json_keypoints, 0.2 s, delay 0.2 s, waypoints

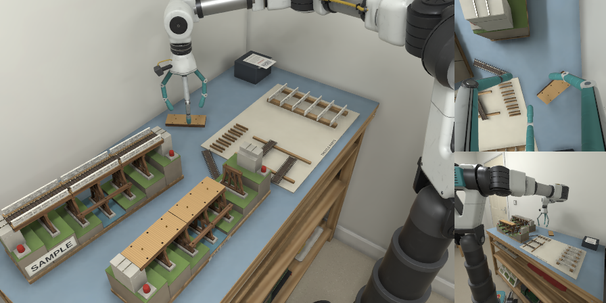R 534 -520 124, -1 1 -100, 10 -100 -1, 93, tips 0 -52 200, 46 27 199, -47 27 199. Base. Camera 500 480 817, -7 -75 -66, -100 9 0
{"arm": {"points": [535.3, -521.2, 243.5, 528.8, -463.8, 124.1, 539.6, -576.5, 123.0], "thumb": [0.0, -51.6, 199.7], "index": [46.0, 27.4, 199.2], "middle": [-46.8, 26.8, 199.5]}, "base": [0.0, 0.0, 0.000]}

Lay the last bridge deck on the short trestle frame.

{"arm": {"points": [538.2, -639.3, 165.7, 545.6, -583.3, 45.7, 530.3, -695.1, 45.6], "thumb": [0.0, -52.0, 199.9], "index": [46.1, 27.4, 199.1], "middle": [-46.9, 27.2, 199.4]}, "base": [0.0, -0.2, 0.000]}
